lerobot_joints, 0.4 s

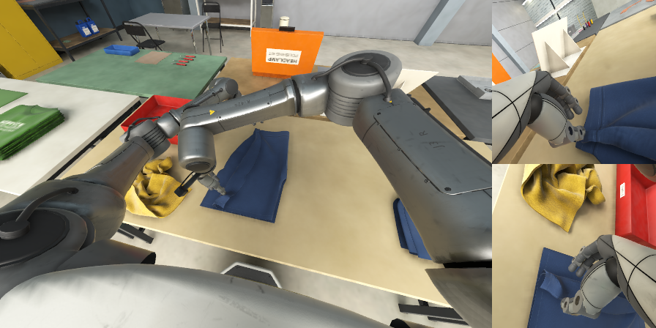R joints 99 7 -86 96 -106 74 -133, 378 176 98, 0 -44 -90, 48 79 -38, 47, tips 13 19 134, 25 83 135, 6 82 135, -11 84 131. L joints 56 35 -40 74 86 -55 -23, 780 106 89, 1 -28 -96, -55 80 -24, 20, tips 15 -32 134, 25 -67 136, 6 -68 135, -11 -69 131. Torso joints 715. Base. Head 13 52. Camera 129 18 587, 60 14 -79, 22 -98 0
{"right_j1.pos": 98.7, "right_j2.pos": 6.7, "right_j3.pos": -86.2, "right_j4.pos": 95.9, "right_j5.pos": -105.7, "right_j6.pos": 73.9, "right_j7.pos": -132.7, "right_grip.pos": 45, "right_thumb_x.pos": 13.5, "right_thumb_y.pos": 19.4, "right_thumb_z.pos": 134.0, "right_index_x.pos": 25.1, "right_index_y.pos": 82.5, "right_index_z.pos": 135.2, "right_middle_x.pos": 6.2, "right_middle_y.pos": 82.5, "right_middle_z.pos": 135.0, "right_ring_x.pos": -11.1, "right_ring_y.pos": 83.5, "right_ring_z.pos": 131.0, "left_j1.pos": 56.0, "left_j2.pos": 35.3, "left_j3.pos": -40.5, "left_j4.pos": 73.7, "left_j5.pos": 86.5, "left_j6.pos": -55.2, "left_j7.pos": -23.3, "left_grip.pos": 19, "left_thumb_x.pos": 15.5, "left_thumb_y.pos": -31.8, "left_thumb_z.pos": 134.2, "left_index_x.pos": 25.0, "left_index_y.pos": -67.3, "left_index_z.pos": 135.8, "left_middle_x.pos": 6.1, "left_middle_y.pos": -67.7, "left_middle_z.pos": 135.0, "left_ring_x.pos": -11.3, "left_ring_y.pos": -69.4, "left_ring_z.pos": 131.0, "t1.pos": 715.2, "forward.pos": 0.0, "left.pos": 0.0, "turn_left.pos": 0.0, "pan.pos": 12.7, "tilt.pos": 51.7}

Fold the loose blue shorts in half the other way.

{"right_j1.pos": 97.3, "right_j2.pos": 21.5, "right_j3.pos": -85.4, "right_j4.pos": 108.3, "right_j5.pos": -110.2, "right_j6.pos": 71.1, "right_j7.pos": -125.5, "right_grip.pos": 46, "right_thumb_x.pos": 13.6, "right_thumb_y.pos": 19.1, "right_thumb_z.pos": 134.0, "right_index_x.pos": 25.0, "right_index_y.pos": 83.2, "right_index_z.pos": 135.2, "right_middle_x.pos": 6.1, "right_middle_y.pos": 82.4, "right_middle_z.pos": 135.0, "right_ring_x.pos": -11.1, "right_ring_y.pos": 83.5, "right_ring_z.pos": 131.0, "left_j1.pos": 55.9, "left_j2.pos": 38.9, "left_j3.pos": -43.8, "left_j4.pos": 83.8, "left_j5.pos": 81.8, "left_j6.pos": -56.0, "left_j7.pos": -13.8, "left_grip.pos": 9, "left_thumb_x.pos": 15.7, "left_thumb_y.pos": -37.0, "left_thumb_z.pos": 133.2, "left_index_x.pos": 24.5, "left_index_y.pos": -63.1, "left_index_z.pos": 134.7, "left_middle_x.pos": 6.2, "left_middle_y.pos": -64.8, "left_middle_z.pos": 134.6, "left_ring_x.pos": -11.3, "left_ring_y.pos": -66.1, "left_ring_z.pos": 131.0, "t1.pos": 713.7, "forward.pos": 0.0, "left.pos": 0.1, "turn_left.pos": 0.0, "pan.pos": 12.5, "tilt.pos": 51.7}
